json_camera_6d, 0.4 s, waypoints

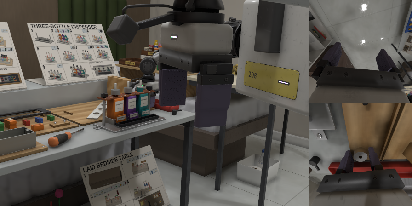R -36 3 1611, -4 97 23, -84 -16 53, 42. L 45 3 457, -4 97 23, -38 -23 90, 94. Base. Camera 400, 4 -97 -23
{"right": {"position": [-0.036, 0.003, 1.611], "rotation": [-0.547, 0.170, -0.820, -0.837, -0.156, 0.525], "gripper": 0.042}, "left": {"position": [0.045, 0.003, 0.457], "rotation": [-0.926, 0.050, -0.375, -0.376, -0.226, 0.899], "gripper": 0.094}, "base": [0.000, 0.000, 0.000]}

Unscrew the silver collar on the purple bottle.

{"right": {"position": [-0.038, -0.082, 1.577], "rotation": [-0.834, 0.093, -0.544, -0.551, -0.212, 0.807], "gripper": 0.045}, "left": {"position": [0.045, 0.003, 0.457], "rotation": [-0.926, 0.050, -0.375, -0.376, -0.226, 0.899], "gripper": 0.094}, "base": [0.000, 0.000, 0.000]}
